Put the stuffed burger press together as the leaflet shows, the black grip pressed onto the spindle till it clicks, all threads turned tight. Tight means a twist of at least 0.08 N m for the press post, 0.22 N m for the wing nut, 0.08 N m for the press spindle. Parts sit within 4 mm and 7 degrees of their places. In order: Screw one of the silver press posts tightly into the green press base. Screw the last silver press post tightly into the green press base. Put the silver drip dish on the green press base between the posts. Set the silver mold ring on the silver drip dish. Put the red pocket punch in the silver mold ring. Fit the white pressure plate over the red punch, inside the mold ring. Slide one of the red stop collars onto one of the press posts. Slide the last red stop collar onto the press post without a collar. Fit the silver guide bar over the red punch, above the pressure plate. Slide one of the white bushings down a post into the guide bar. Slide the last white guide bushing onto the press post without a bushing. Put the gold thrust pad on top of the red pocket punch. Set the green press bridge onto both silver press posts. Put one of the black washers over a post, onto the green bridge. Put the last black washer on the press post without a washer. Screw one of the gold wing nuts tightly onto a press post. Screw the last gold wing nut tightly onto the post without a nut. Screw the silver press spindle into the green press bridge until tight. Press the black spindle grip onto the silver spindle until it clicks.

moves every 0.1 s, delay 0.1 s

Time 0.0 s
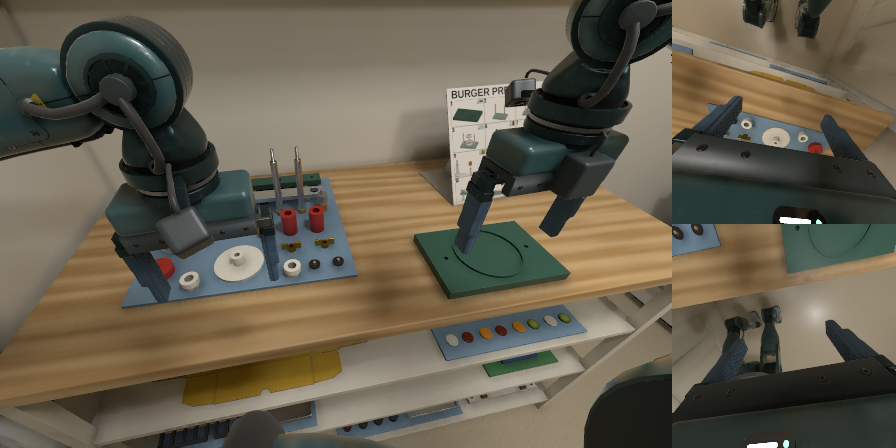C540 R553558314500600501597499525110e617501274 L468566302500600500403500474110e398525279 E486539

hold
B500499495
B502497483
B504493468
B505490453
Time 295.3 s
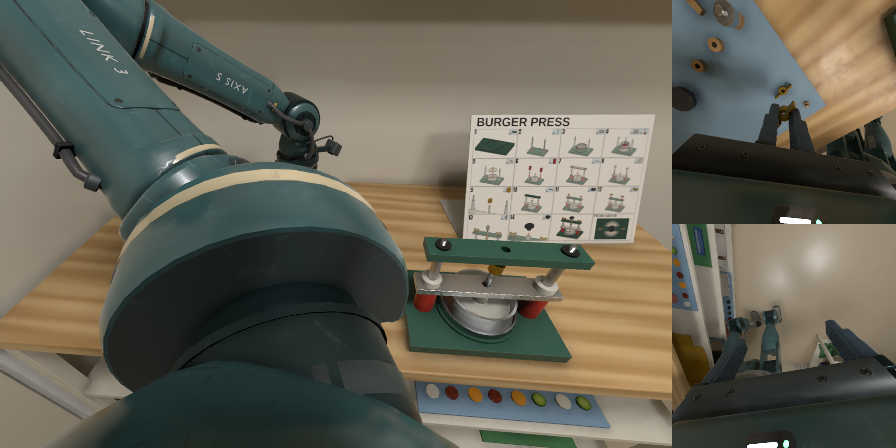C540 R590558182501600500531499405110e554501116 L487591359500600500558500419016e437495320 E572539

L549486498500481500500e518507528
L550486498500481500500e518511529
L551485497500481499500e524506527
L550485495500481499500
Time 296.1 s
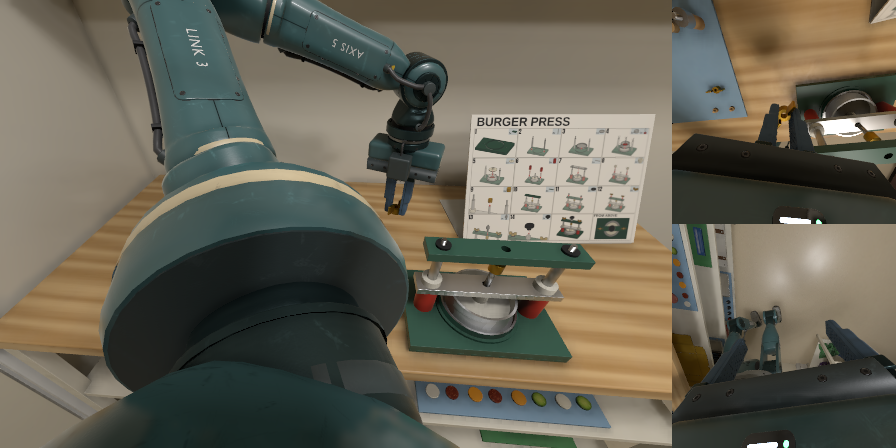C540 R590558182501600500531499405110e554501116 L531577354500600500593500463016e460497341 E572539

L547485483500481499500
L545485481500481499500
L545485479500481499500
L546484477500481499500e543489494
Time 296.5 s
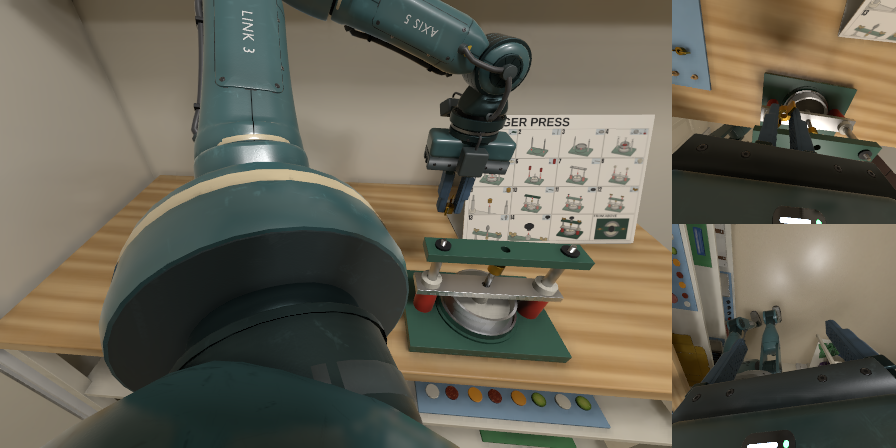C540 R590558182501600500531499405110e554501116 L551571346500600500600500491016e479492344 E572539

L545485476500482499500e539500499
L543486476500482499500e538504500
L544488476500482499500e540505498
L545491476500481499500e543508497
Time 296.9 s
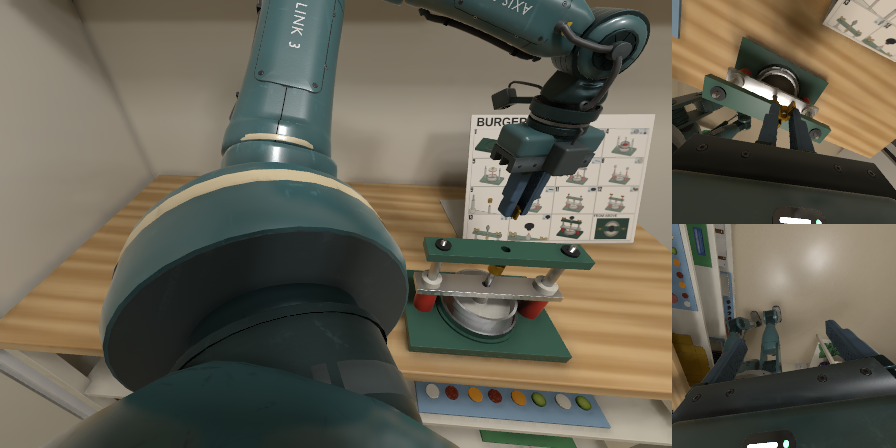C540 R590558182501600500531499405110e554501116 L571565335500600500598500519016e497490342 E572539

L543502478500482500500e542513497
L538511482500484500500e539517498
L525515490500490499500e526518503
L511514497500496499500e511516507
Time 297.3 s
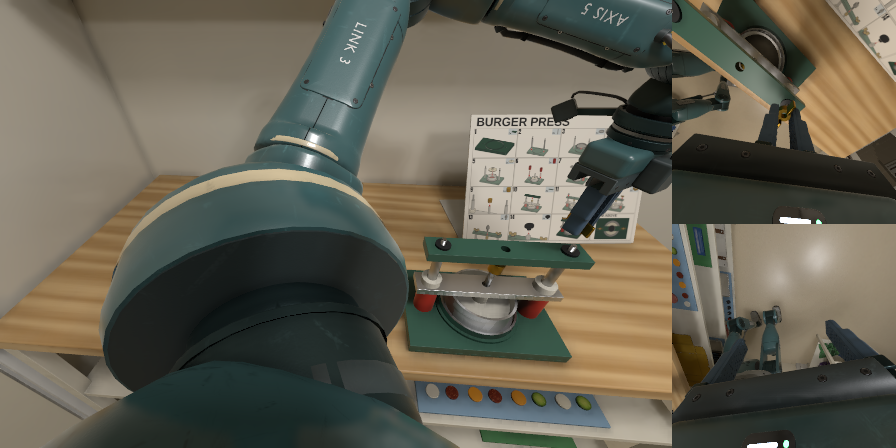C540 R590558182501600500531499405110e554501116 L589567326499600500590501543016e516495341 E572539

L502509500e503509505
L500503500e500503502
hold
hold
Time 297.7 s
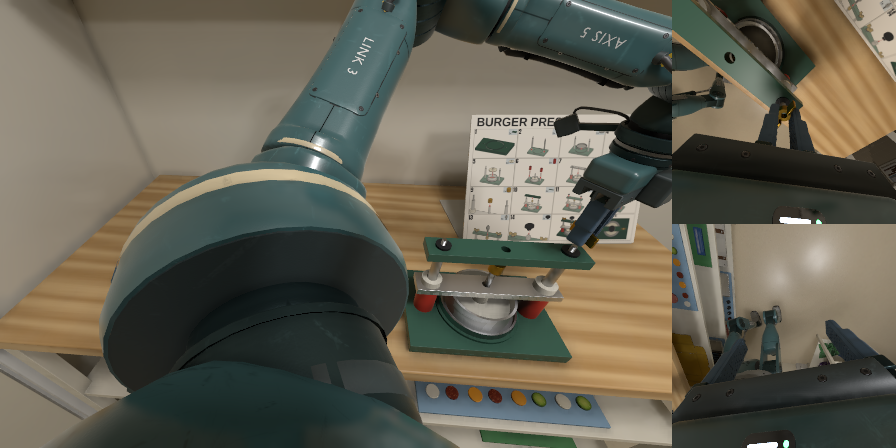C540 R590558182501600500531499405110e554501116 L590570326500600500589500545016e519500343 E572539

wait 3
L500502500
L499504500
L499505500
L500504500
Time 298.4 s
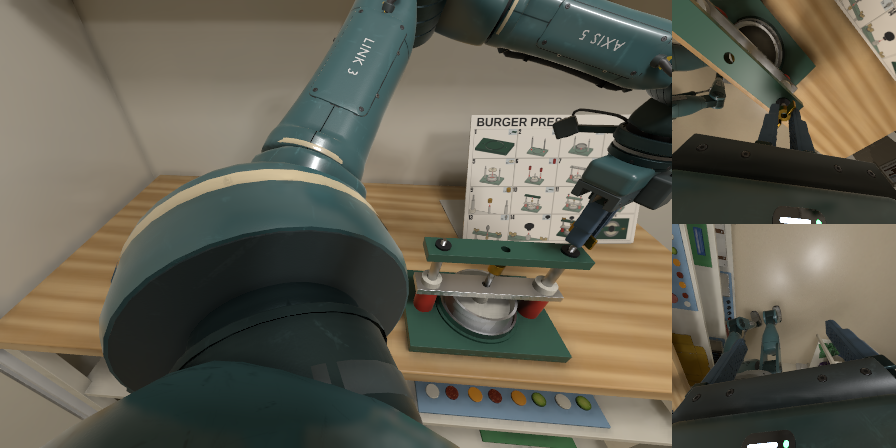C540 R590558182501600500531499405110e554501116 L590571326500600500589500545016e519500343 E572539

L500504500
L500504500
L500504500
L500503500
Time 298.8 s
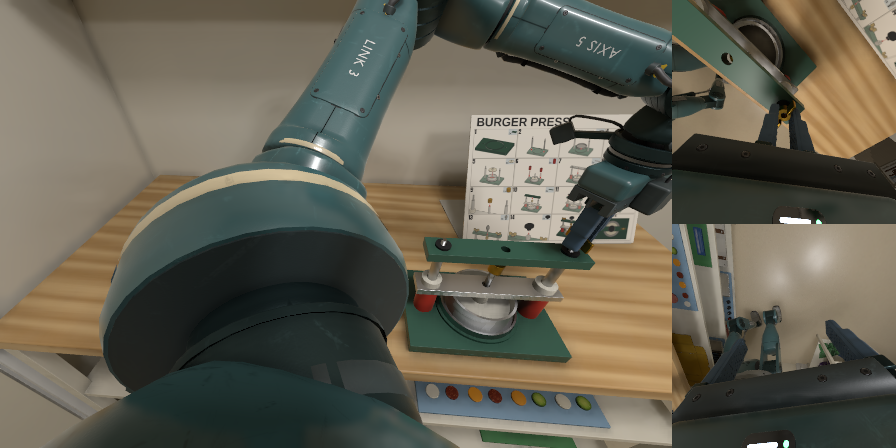C540 R590558182501600500531499405110e554501116 L590573326500600500589500545016e519500343 E572539

L500503500
L500502500
hold
hold
L500502501500524500500
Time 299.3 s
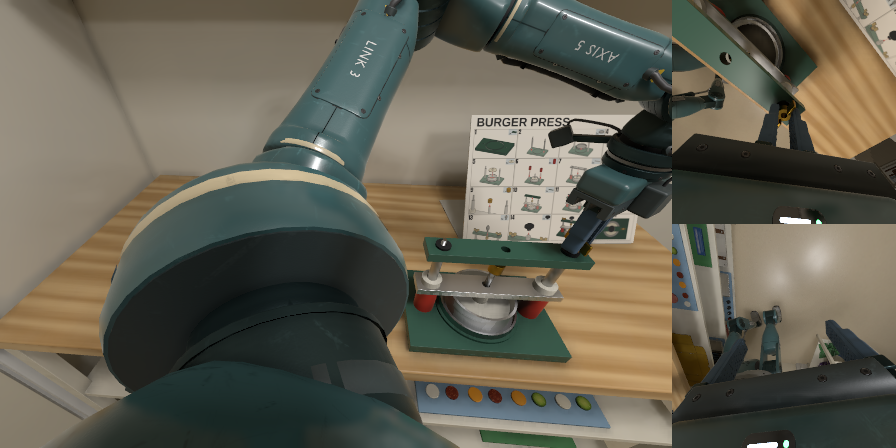C540 R590558182501600500531499405110e554501116 L590574326500600500589500545016e519501343 E572539

L500502500500548500500e499510507
L500502500500556500500
L500502500500557500500
L500502500500558500500e500512507
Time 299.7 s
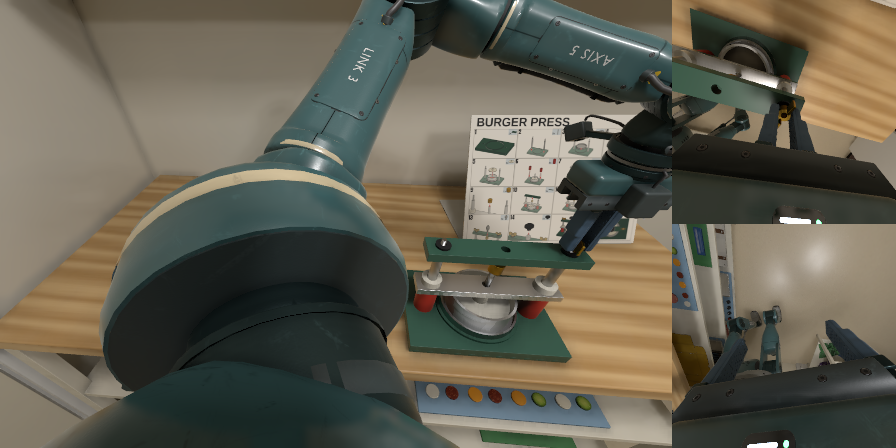C540 R590558182501600500531499405110e554501116 L590574326500600500599500490016e519503345 E572539

L500502500500558500500
L500502500500558500500
L500502500501558500500e500510505
L500502500501558500500
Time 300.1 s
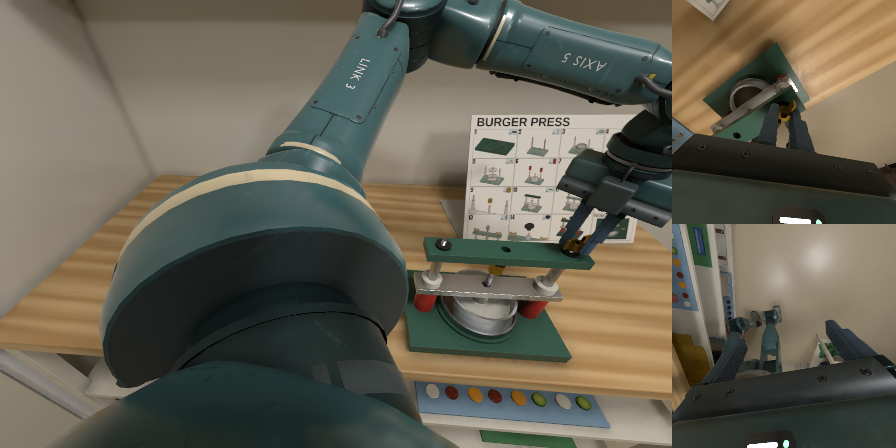C540 R590558182501600500531499405110e554501116 L590574325500600500555500417016e519507347 E572539

L500502500500558500500
L500501499500558501500
L500501499500558501500
L500501499500558500500
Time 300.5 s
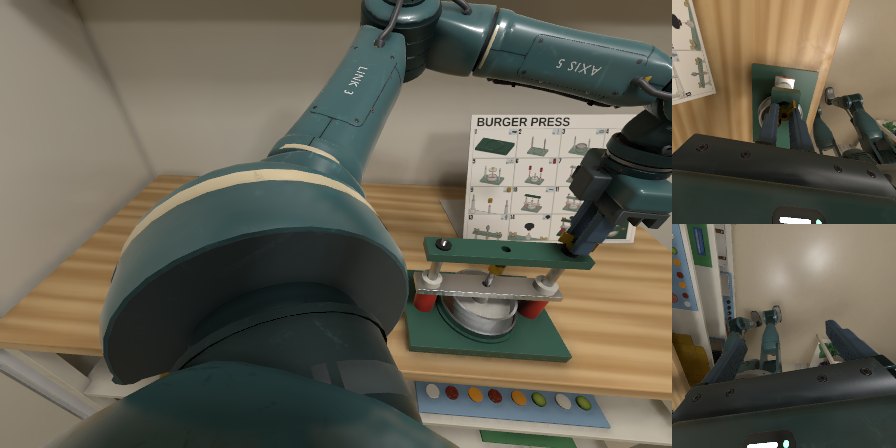C540 R590558182501600500531499405110e554501116 L590574325500600500472501404016e519510349 E572539

L500501499500557500500e500499500
L500501499500558500500
L499501499500558500500
L499501499500558501500e500499499
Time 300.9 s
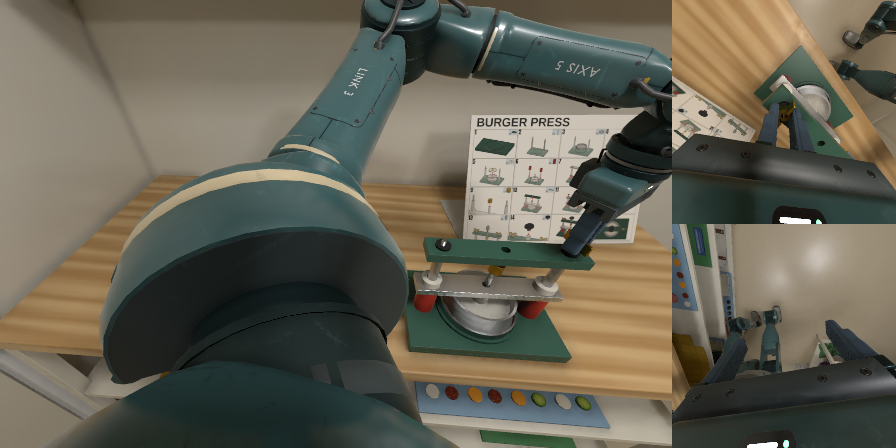C540 R590558182501600500531499405110e554501116 L590574325501600500408501460016e519511349 E572539

L499501499500558501500
L499501500500557500500
L499501500500557500500e500498499
L499501500500558501500
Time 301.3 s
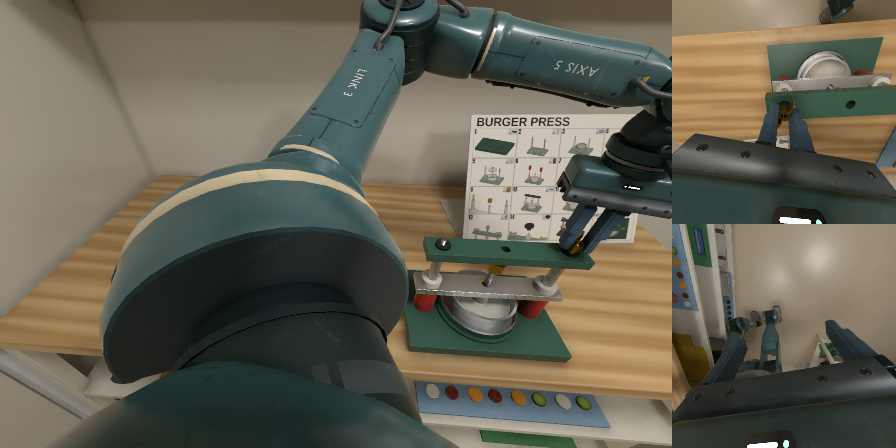C540 R590558182501600500531499405110e554501116 L590574325501600500411501545016e518511350 E572539

L499500500500558501500
L499500500500557500500
L499500500500553500500
L499500500501532500500
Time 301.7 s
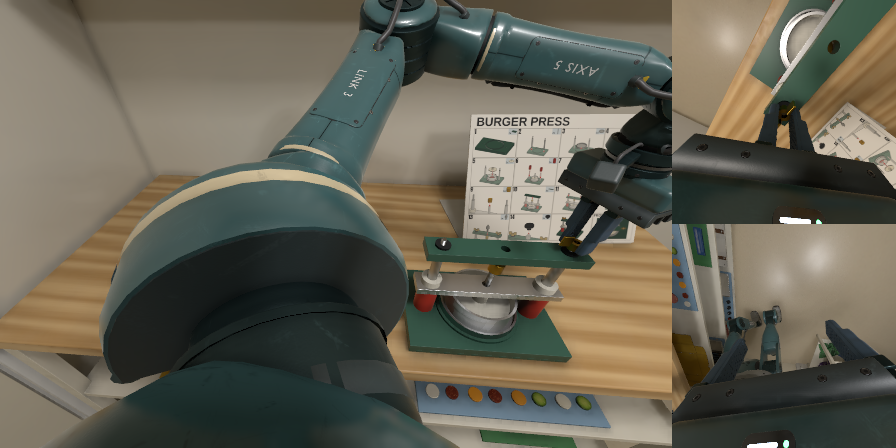C540 R590558182501600500531499405110e554501116 L590574325500600500479501598016e519511350 E572539

L499500500501512500500
hold
hold
L499500500500499501536
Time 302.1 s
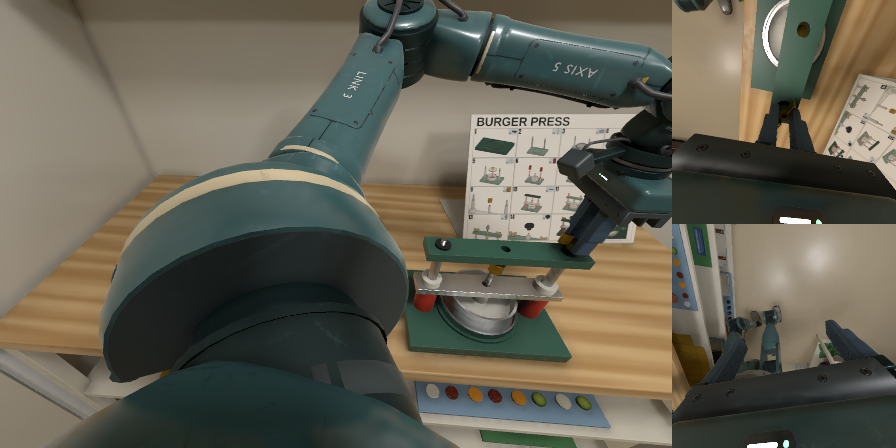C540 R590558182501600500531499405110e554501116 L590574325500600500508500600016e519512350 E572539

L499500501500495501500e501503501
L499500500500476500500
L499500500500456500500
L499500500500447500500
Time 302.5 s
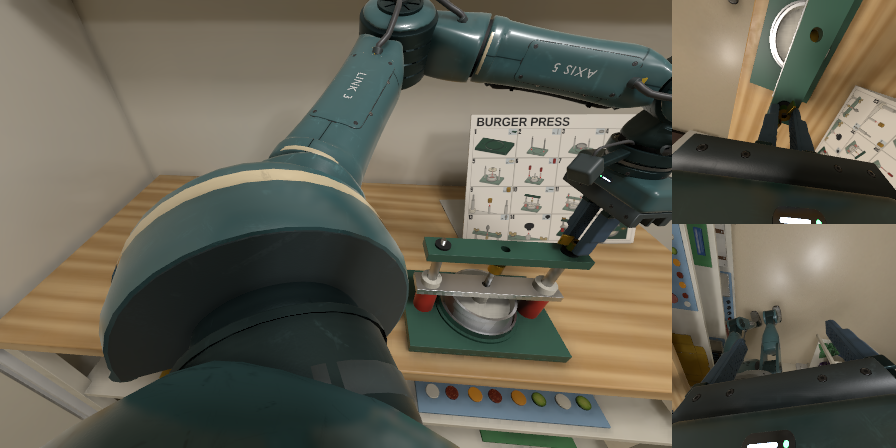C540 R590558182501600500531499405110e554501116 L590574325500600500484500599016e519512350 E572539

L500500500500445500500e500494497
L501500500500446500500
L501499500500447500500
L500499500500446500500e500493497
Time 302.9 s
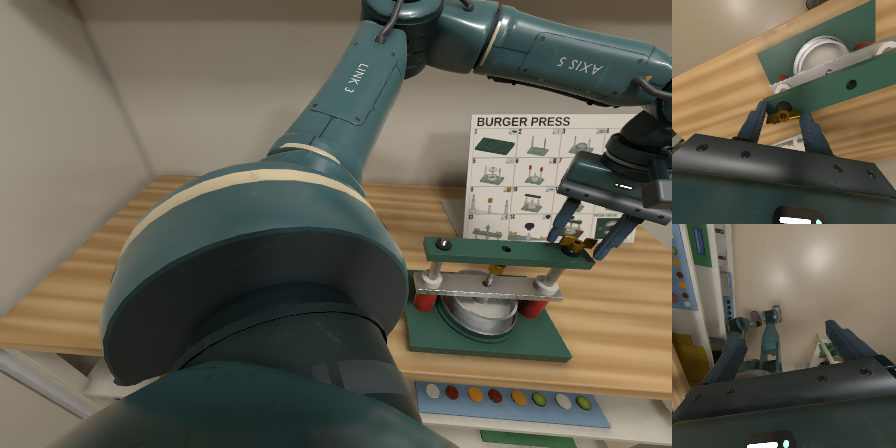C540 R590558182501600500531499405110e554501116 L590574325500600500416500555051e519509348 E572539

L500500499500445499500
L500501500500446499500
L501500500500446500500
L500499500500447500500e501492494
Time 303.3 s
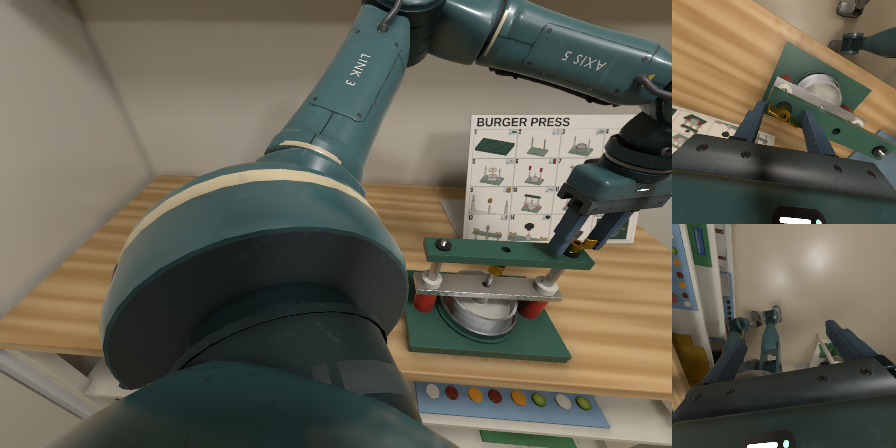C540 R590558182501600500531499405110e554501116 L590574325501600500403501475052e519505347 E572539

L500500500500446500500
L500500500500446500500
L501499500500446499500e501495497
L501500500500445499500e500500500
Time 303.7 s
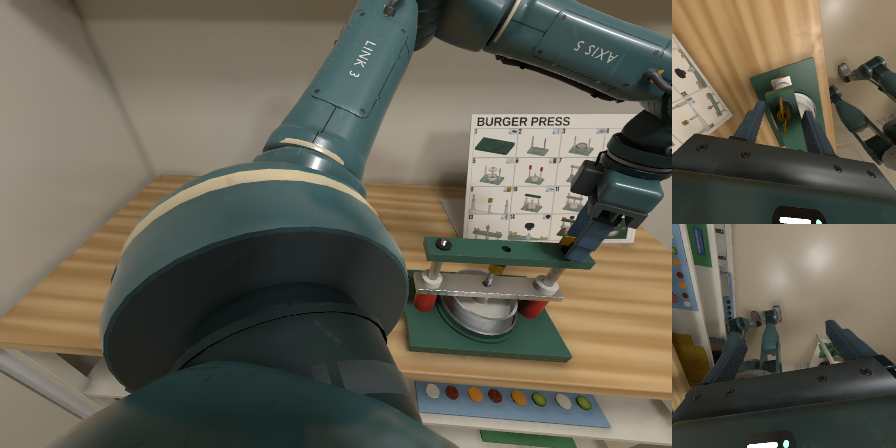C540 R590558182501600500531499405110e554501116 L590573325500600501453501412052e519501343 E572539

L500501501500445500500e500502501
L500500501500447500500e501500500
L500500500500446500500e500501501
L500500500500446500500e500500500
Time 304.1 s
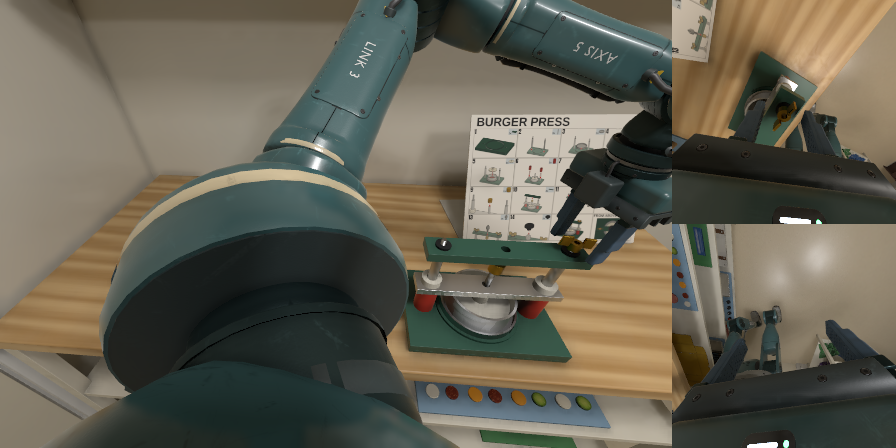C540 R590558182501600500531499405110e554501116 L590574326500600501533501406052e519501344 E572539

L500500501500445500500e500498499
L500500500500445499500e500499500
L499500500500446500500e499500500
L499500501500446500500e500501500
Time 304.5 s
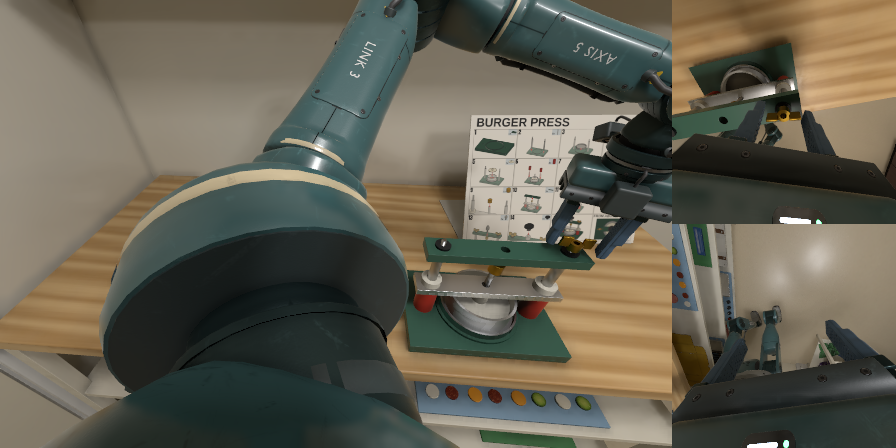C540 R590558182501600500531499405110e554501116 L590574326500600501592500461052e519501344 E572539

L500500500500446500500e500500500
L500500500500445500500e500501501
L500500500500449500460
L500500500500469500460
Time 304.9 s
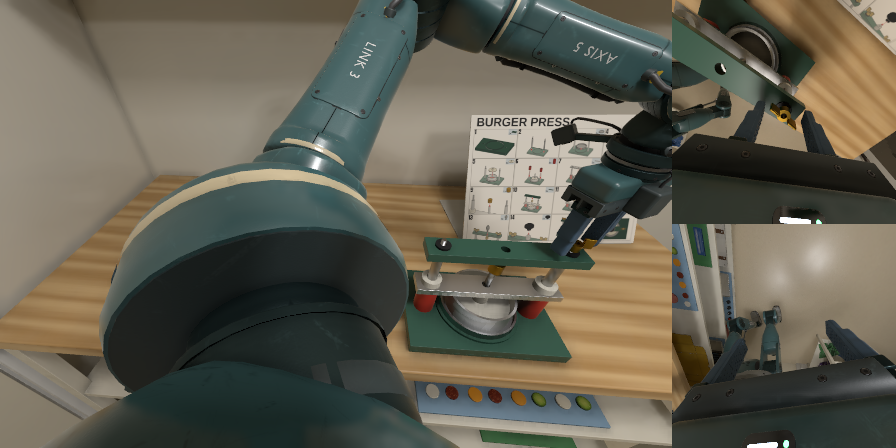C540 R590558182501600500531499405110e554501116 L590574326500600501591500541052e519501344 E572539

L500500500500489500460
L500500500500498499460
L500500500500501500466
L500500500500501500500
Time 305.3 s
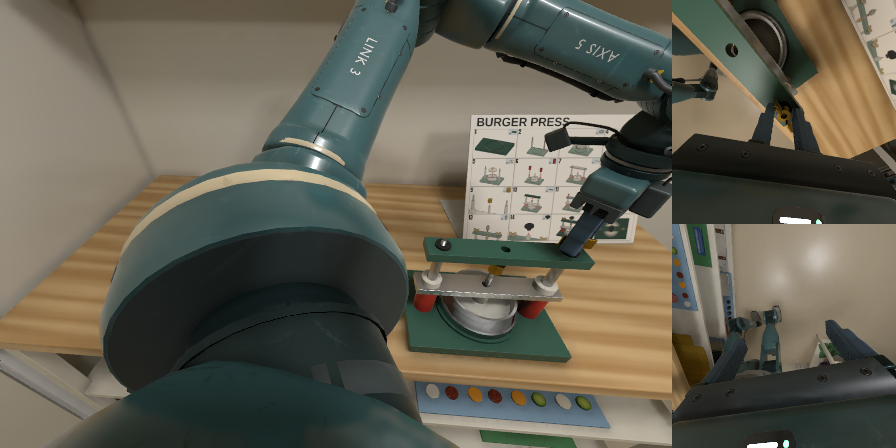C540 R590558182501600500531499405110e554501116 L590574326500600500582500557021e519500343 E572539

hold
hold
L500500500500504500500
L500500500500523500500e500507505
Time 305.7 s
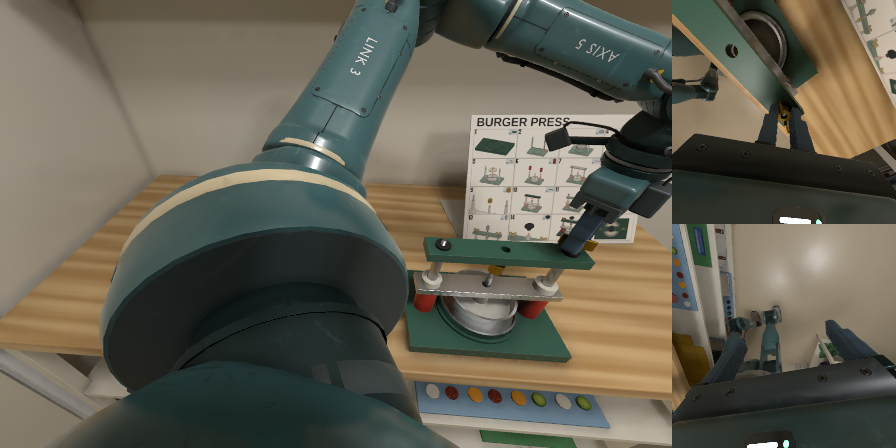C540 R590558182501600500531499405110e554501116 L590574326500600501583500556016e519500343 E572539

L500500500500543500500
L500500500500552500500
L500500500500554500500e500512507
L500500500500554501500
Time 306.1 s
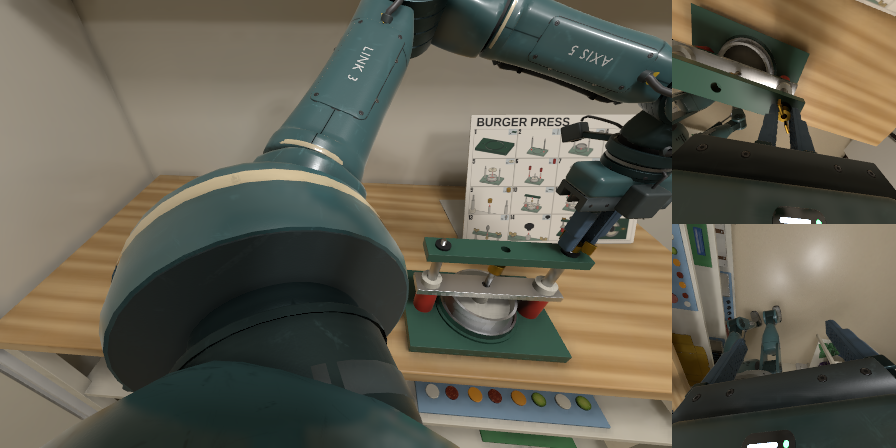C540 R590558182501600500531499405110e554501116 L590574326500600501600500495016e519503345 E572539

L500500500500554501500
L500500500500554500500e500509505
L500500499500555500500
L500500499501554500500e501510505
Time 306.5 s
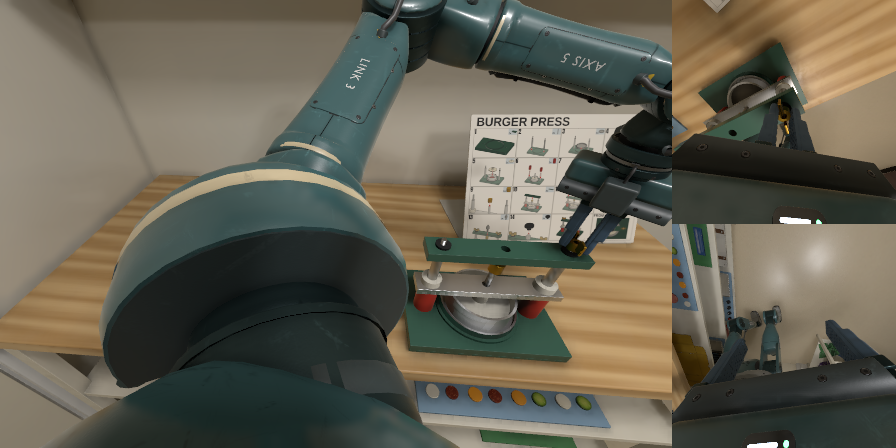C540 R590558182501600500531499405110e554501116 L590574326500600500563500423016e519507347 E572539

L499500500501553500500
L499500500500554501500
L499500500500555501500
L499500500501555500500
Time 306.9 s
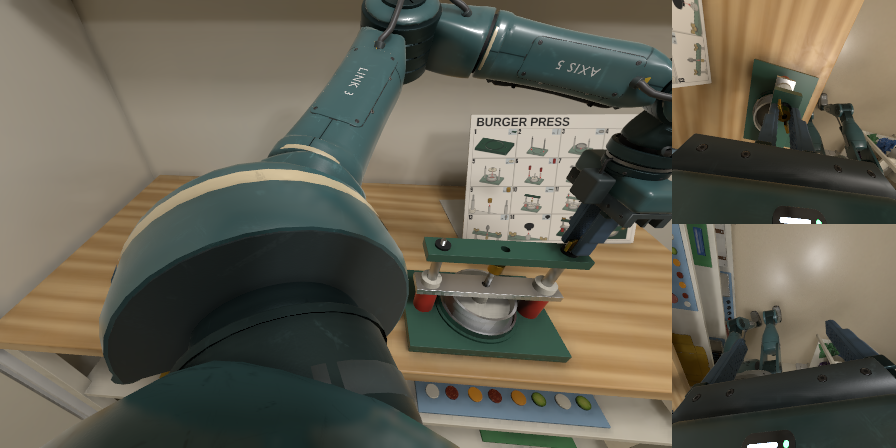C540 R590558182501600500531499405110e554501116 L590574325500600500486500401016e519510349 E572539

L499500500501554500500
L499500500500555501500
L499500500500554501500e499495498
L499500500500554500500
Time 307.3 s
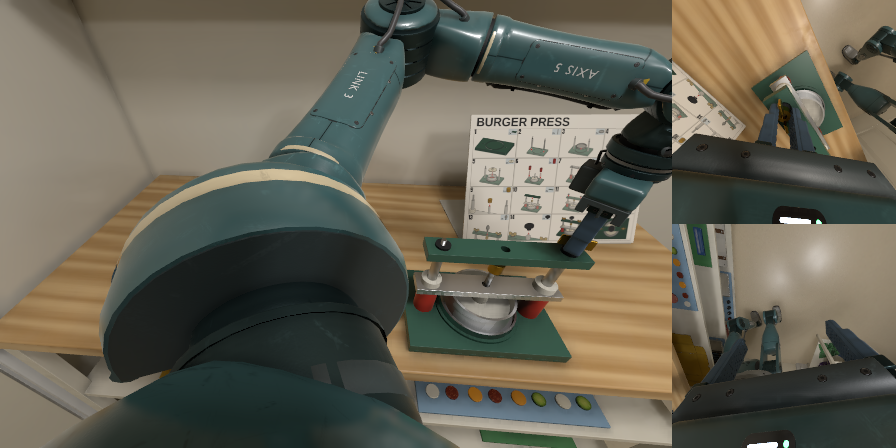C540 R590558182501600500531499405110e554501116 L590574325500600500417500444016e519512350 E572539

L499500500501554500500
L499500501501554500500e500498499
L499500501500554501500
L499500501500554501500
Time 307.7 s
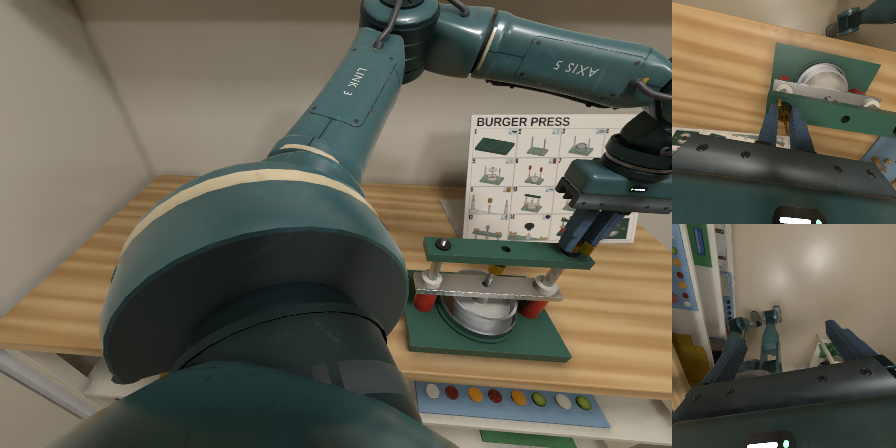C540 R590558182501600500531499405110e554501116 L590574325501600500402501522016e518511349 E572539

L499500501500555500500e500499500
L500500501500555500500
L500500501501555500500
L500500501501554500500
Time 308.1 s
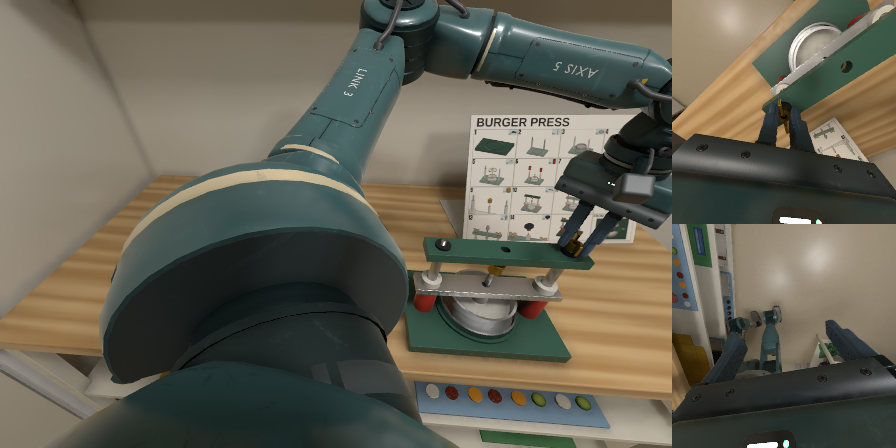C540 R590558182501600500531499405110e554501116 L590574325500600500450500587016e519511350 E572539

L500500501500551500500e501506502
L500500500500531501500
L500500500501511500500
L500500500500502500500
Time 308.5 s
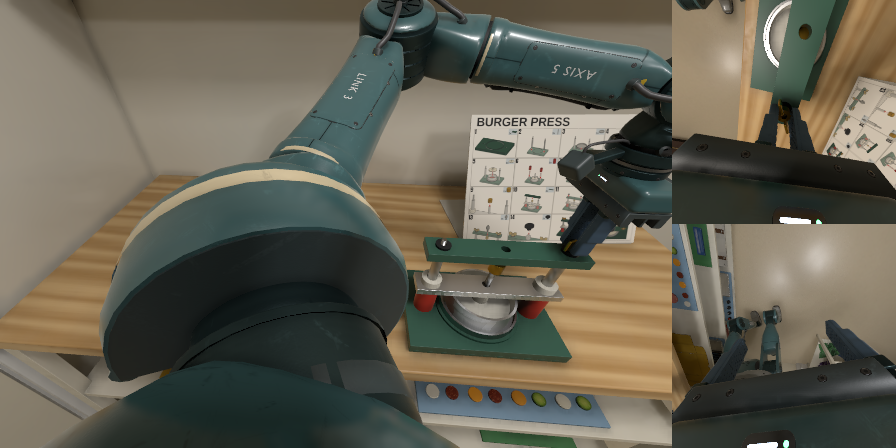C540 R590558182501600500531499405110e554501116 L590574325500600500507500600016e519513350 E572539

hold
hold
L500500500500500500536
L500500500500496500500
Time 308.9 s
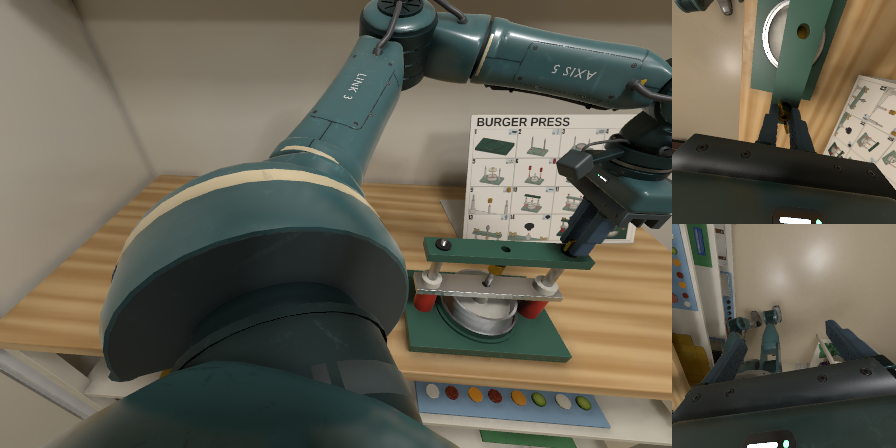C540 R590558182501600500531499405110e554501116 L590574325500600500508500600016e519513350 E572539

L500500500500476500500
L500500500500454500500e500497499
L500500500500445500500
L500500500500444500500
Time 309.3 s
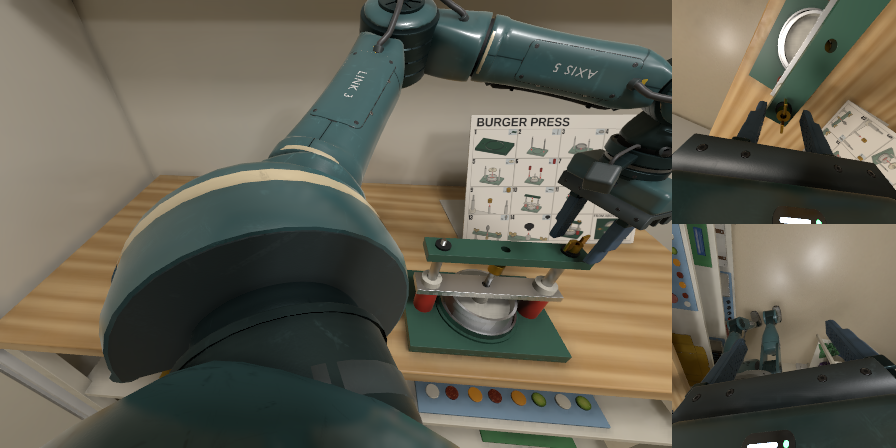C540 R590558182501600500531499405110e554501116 L590574325500600500462500592051e519512350 E572539

L500500499500443499500
L500500499500443499500e499493497
L500500500500443500500
L501500500500443500500
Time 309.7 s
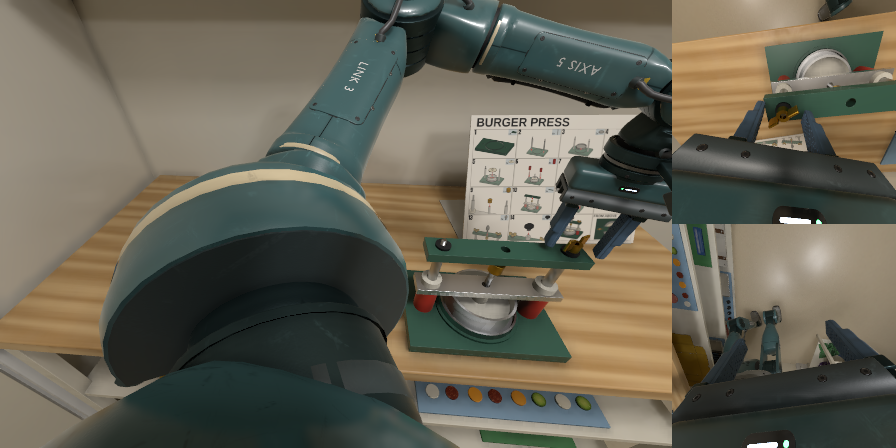C540 R590558182501600500531499405110e554501116 L590574325501600500405500530052e519508348 E572539

L501500500500443500500e500492495
L500500500500443499500
L500500500500443499500
L500499500500443500500
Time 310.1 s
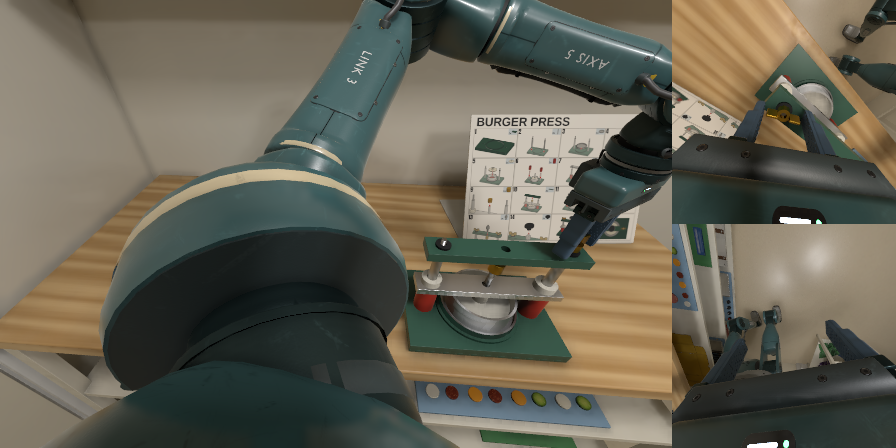C540 R590558182501600500531499405110e554501116 L590574325501600501416501447052e519504346 E572539

L500500500500443500500e501492495
L501500500500444499500e500500500
L500501501500443499500e500500500
L500500501500443500500e500501500
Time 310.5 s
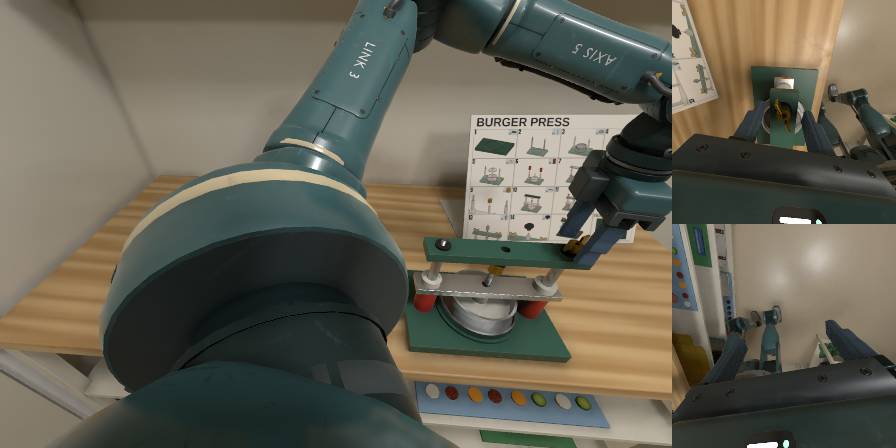C540 R590558182501600500531499405110e554501116 L590574326501600501486501401052e519501344 E572539

L500499500500443500500e501499499
L500500500500444500500e500501501
L500500500500444499500
L500501501500442499500e499501501
